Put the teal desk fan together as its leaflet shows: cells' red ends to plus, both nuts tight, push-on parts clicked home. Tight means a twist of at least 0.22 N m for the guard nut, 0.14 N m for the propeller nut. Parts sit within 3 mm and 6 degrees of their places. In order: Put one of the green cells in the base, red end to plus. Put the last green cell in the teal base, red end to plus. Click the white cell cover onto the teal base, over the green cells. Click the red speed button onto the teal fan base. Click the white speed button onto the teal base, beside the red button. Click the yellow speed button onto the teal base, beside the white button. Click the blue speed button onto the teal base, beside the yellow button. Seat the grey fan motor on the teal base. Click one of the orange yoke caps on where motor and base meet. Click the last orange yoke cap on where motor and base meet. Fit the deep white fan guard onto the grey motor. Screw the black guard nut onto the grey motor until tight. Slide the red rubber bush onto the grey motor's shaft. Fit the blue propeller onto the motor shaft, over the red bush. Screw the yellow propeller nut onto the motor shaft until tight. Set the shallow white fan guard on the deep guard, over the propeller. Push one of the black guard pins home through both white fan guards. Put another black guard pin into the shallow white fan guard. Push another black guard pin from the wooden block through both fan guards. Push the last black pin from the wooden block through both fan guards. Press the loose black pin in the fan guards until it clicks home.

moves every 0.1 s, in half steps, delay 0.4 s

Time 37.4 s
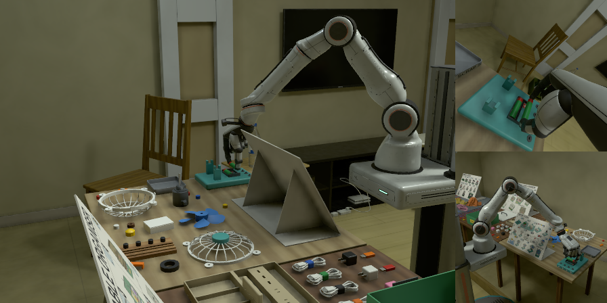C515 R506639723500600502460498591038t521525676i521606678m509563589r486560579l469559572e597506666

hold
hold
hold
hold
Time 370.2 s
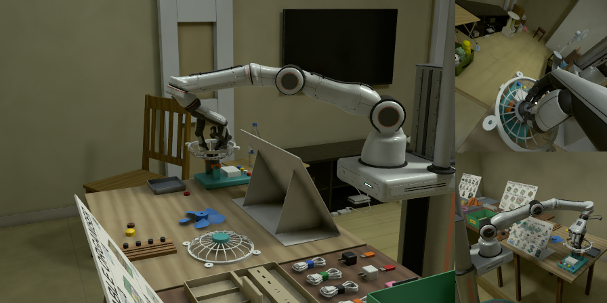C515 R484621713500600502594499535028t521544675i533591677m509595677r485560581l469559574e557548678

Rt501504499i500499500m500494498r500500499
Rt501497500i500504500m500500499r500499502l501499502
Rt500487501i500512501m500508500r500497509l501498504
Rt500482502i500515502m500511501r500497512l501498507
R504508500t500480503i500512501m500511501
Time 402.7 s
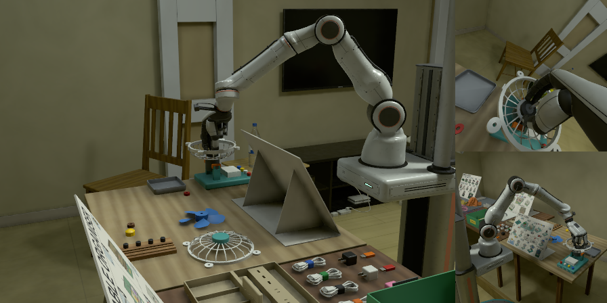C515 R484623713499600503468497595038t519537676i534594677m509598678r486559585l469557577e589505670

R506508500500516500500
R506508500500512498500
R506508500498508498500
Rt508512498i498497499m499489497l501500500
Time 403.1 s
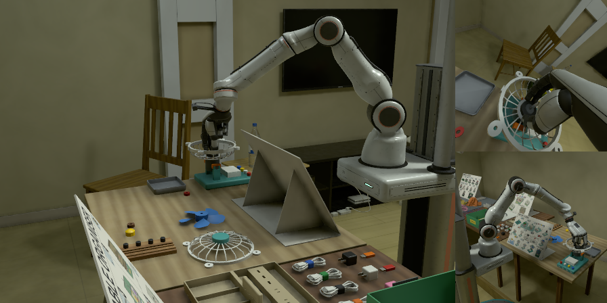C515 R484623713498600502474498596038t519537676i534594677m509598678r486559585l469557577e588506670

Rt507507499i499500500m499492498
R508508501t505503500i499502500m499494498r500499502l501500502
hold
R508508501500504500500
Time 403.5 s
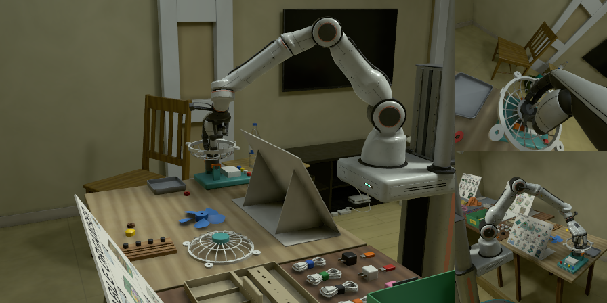C515 R483623713499600502479498598038t520537676i534593677m510599678r486559585l469557577e586507670

Rr500500502l501499502
hold
Rt502503499m499496499
R506506500t500501500m500499500r500500499l500501499
R506504500t500499500i500501500m500501500
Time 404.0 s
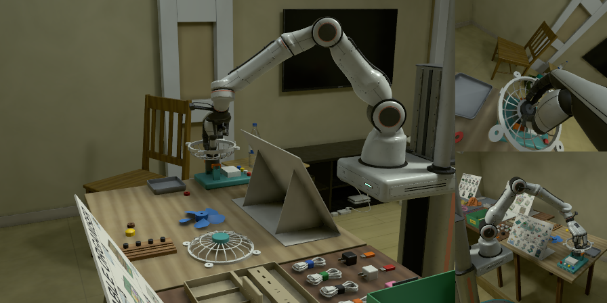C515 R484623713498600502479498598040t522536676i533596677m509599678r486558587l469557579e586507670

R506502500t500499500i500502500m500501500
R506498498t500498500i500502500m500502500
R504496500t500498500i500503500m500502500
R504496500t500494500i500506500m500505500r500500501l500500501
Rt500493500i500508500m500506500r500500503l500500502
Rt499495500m500504500l501498504
Rr500500503
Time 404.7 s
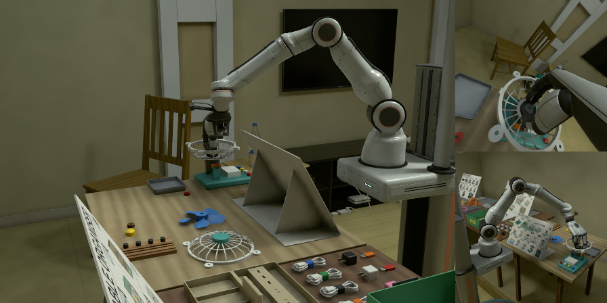C515 R484623713499600502480498598044t522534676i534598677m509601678r486558588l469557579e586507670

Rr500500503l500500502
Rt500499500l500500502
Rr500499502
hold
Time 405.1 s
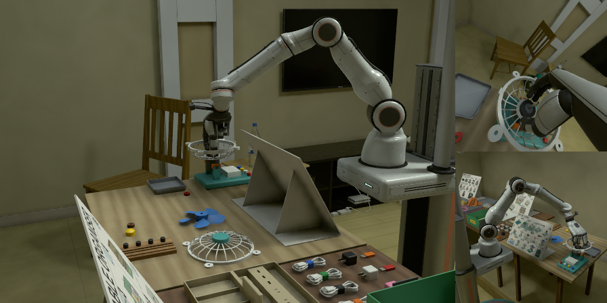C515 R484622713499600502481498598058t522527676i534606678m509607678r486558590l469556581e586507670

hold
R502496500
R502490500
R502480500
R502466500
R502456498
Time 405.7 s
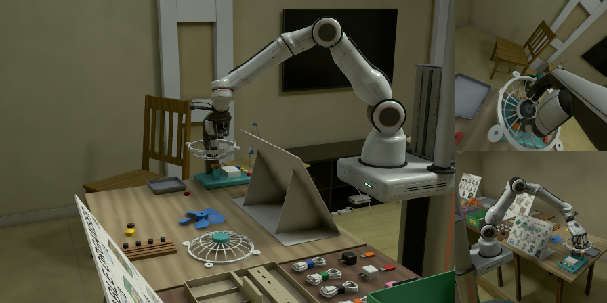C515 R484622713499600502481498598059t521526676i534607678m509607678r486557594l469555585e586507670

R504448498
R504446500
R502454500
R502474500
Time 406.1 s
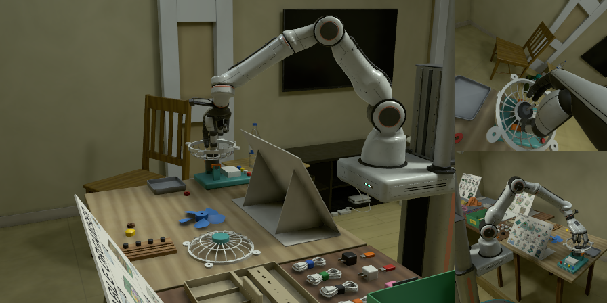C515 R484616713499600502481498598059t521526676i534607678m509607678r486557594l469555585e589505670

R502488500
hold
hold
hold
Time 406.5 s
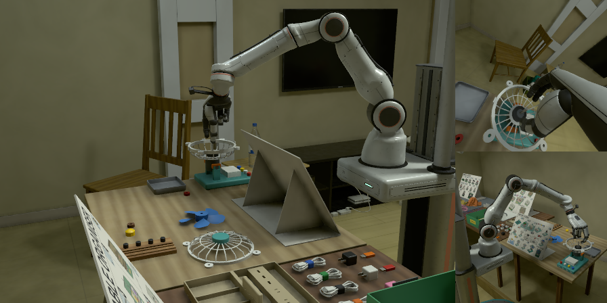C515 R484607713499600502481498598059t521526676i534607678m509607678r486557594l469555585e592503669

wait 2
Rt500496501i499506502m499494497
Rt500483502i496520503m498476483
Rt500470502i494528502m499458455
Rt500466498i492532497m500465442
Rt500475496i492522495m502482454
Rm501497475
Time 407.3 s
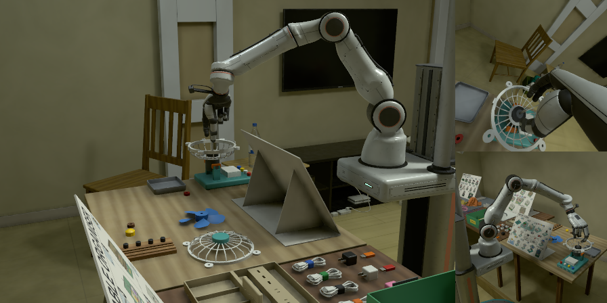C515 R484607713499600502481498598062t521524677i533611679m509603676r486557594l469555585e592503669

Rt500495499m501500489
hold
hold
hold
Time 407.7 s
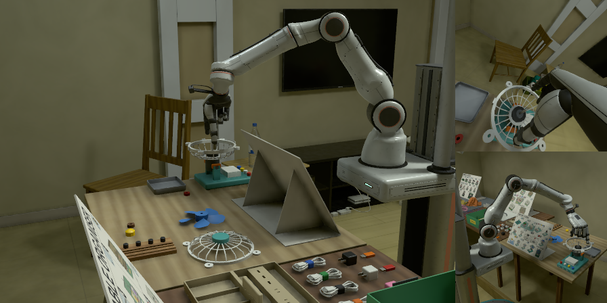C515 R484607713499600502481498598093t521489676i524645678m508562617r486557594l469555585e592503669

hold
hold
hold
hold
hold
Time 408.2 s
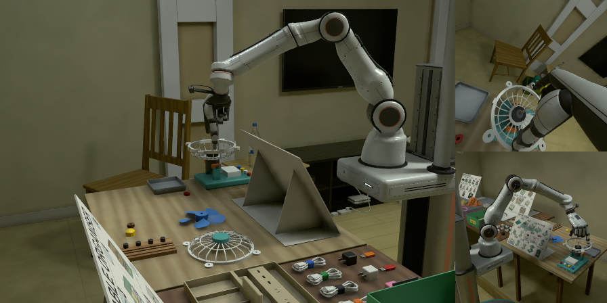C515 R484607713499600502481498598100t521484675i522649676m509562606r486557594l469555585e592503669

hold
R497498490500504500500t500508501i499489502
R489498479500510500500t500513501i499484502
R479500460502518500500t500515501i500483502
R468502444502526500500t500513500i500487500
R455502425502532498500t500513500i500488500
R448504414502536498500t500514500i500489500
R452508416502536500500t500513500i500488499
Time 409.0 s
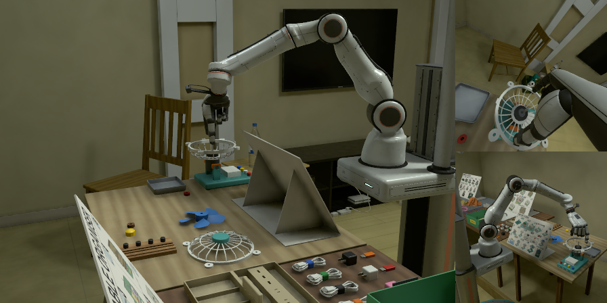C515 R481607708499600502488498599079t521497676i521633678m509562606r486557594l469555585e588505668

R457510427500532500500t500511499i500488493
R462514437500528500500t500509495i500488486
R468526446500522500500t500509489i502488481
R475536456498518500500t501509484i502489486
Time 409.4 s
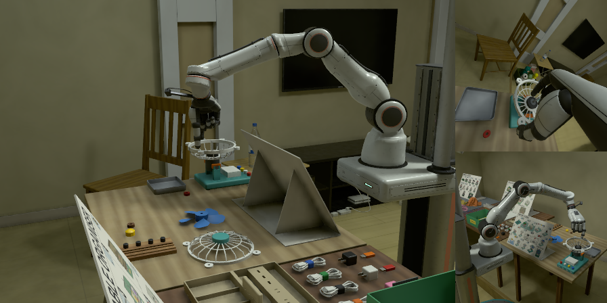C515 R472607693500600504511496599058t521512677i521620678m509562606r486557594l469555585e576515662

R479542462498516500500t500504491i501497493
R484554473500512500500t501504490i501498498
R489562483500506500500t501505493i500498500
R496548494498502500500
